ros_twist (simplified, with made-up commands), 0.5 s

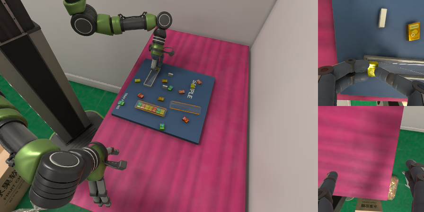R 646 -95 149, 15 7 -99, 58 -81 3, 126, tips 0 -75 146, 12 74 147, -12 74 147. L 372 440 37, 0 0 -100, 34 -94 0, 8, tips 0 14 129, 12 -11 131, -12 -11 131. Base. Camera 833 -123 716, -35 46 -82, 76 65 4

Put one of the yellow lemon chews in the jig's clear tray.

right_twist: {linear: {x: 0.000, y: 0.000, z: 0.000}, angular: {x: 0.00, y: 0.00, z: 0.00}}
right_gripper: {position: 0.126}
right_thumb: {thumb_x: 0.000, thumb_y: 0.000, thumb_z: 0.000}
right_index: {index_x: 0.000, index_y: 0.000, index_z: 0.000}
right_middle: {middle_x: 0.000, middle_y: 0.000, middle_z: 0.000}
left_twist: {linear: {x: -0.002, y: 0.003, z: -0.006}, angular: {x: 0.00, y: 0.00, z: 0.00}}
left_gripper: {position: 0.000}
left_thumb: {thumb_x: 0.000, thumb_y: 0.004, thumb_z: 0.002}
left_index: {index_x: 0.000, index_y: -0.004, index_z: 0.002}
left_middle: {middle_x: 0.000, middle_y: -0.003, middle_z: 0.001}
cmd_vel: {linear: {x: 0.000, y: 0.000}, angular: {z: 0.000}}
